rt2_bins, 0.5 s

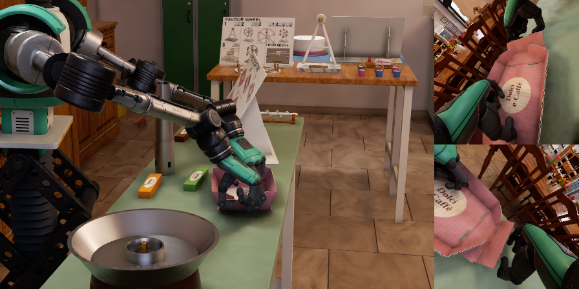R 493 -280 874, -12 -13 -99, 99 -3 -11, 16, tips 17 26 106, 17 69 108, 6 44 74, -10 40 66, -22 39 60. L 527 -64 848, -1 -1 -100, -64 77 0, 27, tips 16 -17 106, 16 -76 107, 6 -43 74, -10 -40 66, -21 -39 60. Camera 350 -1726 1454, 6 96 -28, 100 -6 0

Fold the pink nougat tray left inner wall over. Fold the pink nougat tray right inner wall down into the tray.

0 130 150 134 131 128 134 213 128 128 128 128 128 128 128 128 128 128 128 128 128 128 128 128 128 122 128 128 128 183 128 128 128 128 128 128 128 128 128 128 128 128 128 128 128
